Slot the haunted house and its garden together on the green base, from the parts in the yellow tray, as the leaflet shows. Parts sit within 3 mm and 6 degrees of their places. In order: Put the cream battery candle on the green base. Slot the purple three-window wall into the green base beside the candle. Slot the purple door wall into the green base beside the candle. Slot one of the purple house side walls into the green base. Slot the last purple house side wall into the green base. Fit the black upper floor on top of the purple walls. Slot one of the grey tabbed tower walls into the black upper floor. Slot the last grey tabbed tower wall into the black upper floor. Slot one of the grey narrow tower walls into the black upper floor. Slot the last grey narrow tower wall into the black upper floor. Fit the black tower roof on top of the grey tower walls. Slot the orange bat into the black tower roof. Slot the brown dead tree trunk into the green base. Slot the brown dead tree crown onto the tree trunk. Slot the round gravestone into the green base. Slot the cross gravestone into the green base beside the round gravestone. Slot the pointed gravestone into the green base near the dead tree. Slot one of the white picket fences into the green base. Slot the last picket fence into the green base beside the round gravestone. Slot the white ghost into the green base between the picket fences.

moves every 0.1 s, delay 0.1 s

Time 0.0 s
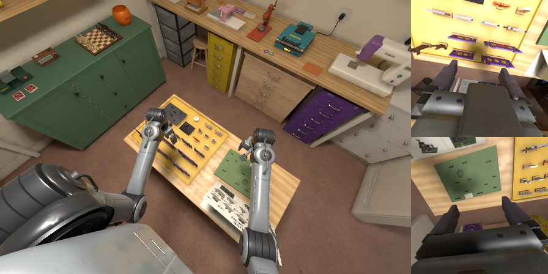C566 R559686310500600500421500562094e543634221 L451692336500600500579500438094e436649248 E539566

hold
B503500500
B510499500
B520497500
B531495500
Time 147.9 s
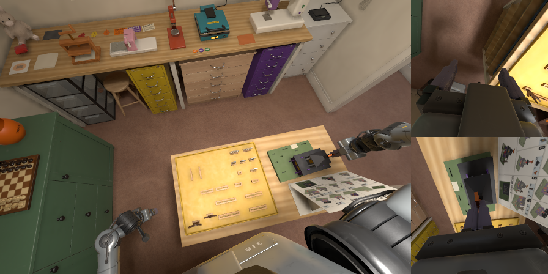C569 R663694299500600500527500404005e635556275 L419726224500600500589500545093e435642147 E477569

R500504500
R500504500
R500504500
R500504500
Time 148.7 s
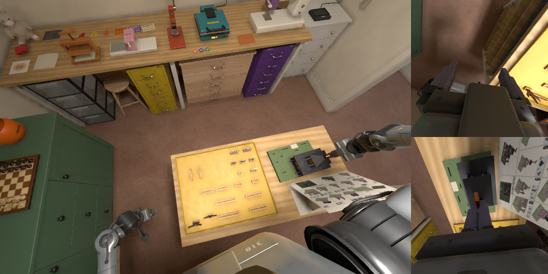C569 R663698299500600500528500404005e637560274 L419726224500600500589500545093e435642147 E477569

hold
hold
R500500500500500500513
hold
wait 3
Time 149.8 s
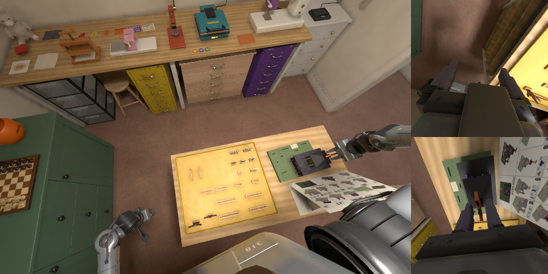C569 R663697299500600500528500404028e637560274 L419726224500600500589500545093e435642147 E477569

R481475491
R464483482e487472510
R454494477e489480508
R452502476500501501500e494490504
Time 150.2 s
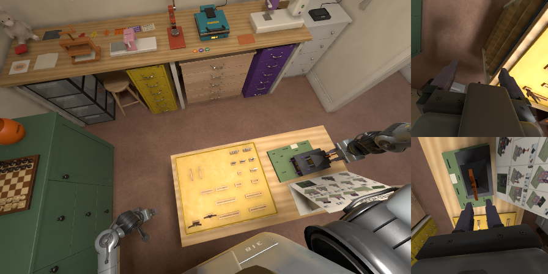C569 R652688293501600500528500404028e632547278 L419726224500600500589500545093e434642147 E477569

R452507476
R452509477
R451510477
R452510477499501500500
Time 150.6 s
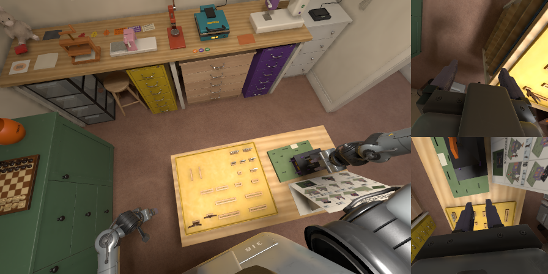C569 R628692282500600500527500404028e631546278 L419726224500600500589500545093e435642147 E477569

R452510477
R452510477
R452510477
R452510477500501500500
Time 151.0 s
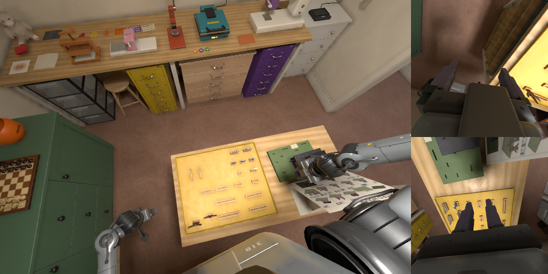C569 R609696273500600500526500403028e634553276 L419726224500600500589500545093e435642147 E477569

R452510477
R452511476500501500500
R452511477
R452510477500501500500
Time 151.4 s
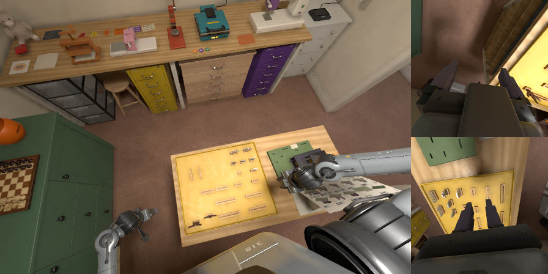C569 R588700262500600500525500403028e640571268 L419726224500600500589500545093e435642147 E477569

R452510477e498564464
R453510476
R452511476500501500500
R452511477
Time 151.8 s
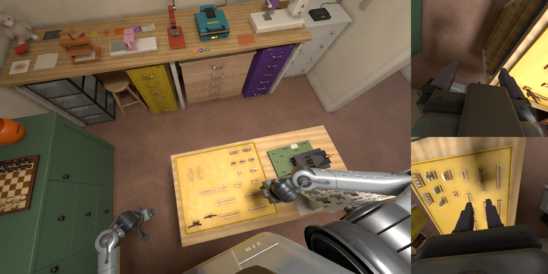C569 R564705251500600500523500403028e637605249 L419727224500600500589500545093e434642147 E477569

R452510477500501500500
R452510477
R452510477
R452510476500501500500
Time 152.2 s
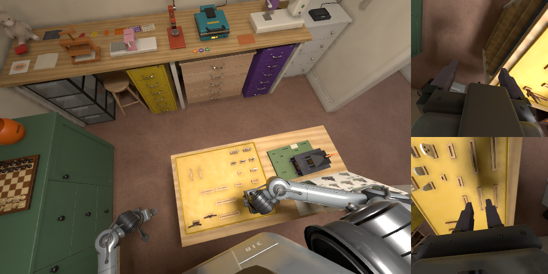C569 R543710241500600500523500403028e623627238 L419727224500600500589500545093e434642147 E477569

R452510476
R452510477
R452510477
R452510477500501500500
